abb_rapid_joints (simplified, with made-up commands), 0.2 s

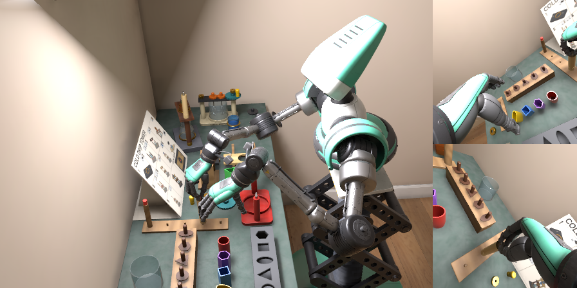R joints 64 5 -54 84 32 -80 28, 567 94 154, 0 0 -100, 87 49 0, 1, tips 16 38 124, 24 56 126, 6 53 124, -9 40 58, -21 41 53. L joints 36 68 4 117 68 -94 24, 471 371 308, 0 0 -100, -100 0 0, 96, tips 15 12 123, 21 -106 124, 4 -106 125, -12 -107 122, -28 -104 102. Torso joints 230. Base. Camera 420 1413 1226, 4 -84 -54, -100 0 -8
T_ROB_R: MoveAbsJ [64.4,5.0,-53.5,83.7,31.8,-80.3,27.6], v10, fine, tool0;
T_ROB_R: g_MoveTo 1.3;
T_ROB_R: Set_thumb [15.7,38.4,124.0];
T_ROB_R: Set_index [24.0,55.9,125.8];
T_ROB_R: Set_middle [6.0,53.4,124.5];
T_ROB_R: Set_ring [-9.5,40.3,58.2];
T_ROB_R: Set_little [-21.4,41.0,52.9];
T_ROB_L: MoveAbsJ [35.7,68.4,3.6,117.1,68.2,-94.2,23.8], v10, fine, tool0;
T_ROB_L: g_MoveTo 96.0;
T_ROB_L: Set_thumb [15.1,12.1,123.1];
T_ROB_L: Set_index [21.1,-105.7,124.2];
T_ROB_L: Set_middle [4.0,-106.2,125.3];
T_ROB_L: Set_ring [-12.5,-106.9,121.5];
T_ROB_L: Set_little [-28.1,-104.4,102.2];
Set_torso [229.7];
Set_base [0.0,0.0,0.0];

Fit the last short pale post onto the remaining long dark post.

T_ROB_R: MoveAbsJ [66.8,4.9,-51.7,84.3,33.3,-83.5,27.3], v150, fine, tool0;
T_ROB_R: g_MoveTo 0.0;
T_ROB_R: Set_thumb [16.7,53.3,118.0];
T_ROB_R: Set_index [21.4,45.3,121.6];
T_ROB_R: Set_middle [5.9,47.5,122.3];
T_ROB_R: Set_ring [-9.5,41.1,56.6];
T_ROB_R: Set_little [-21.3,41.5,51.6];
T_ROB_L: MoveAbsJ [35.7,68.4,3.6,117.2,68.1,-94.2,23.9], v10, fine, tool0;
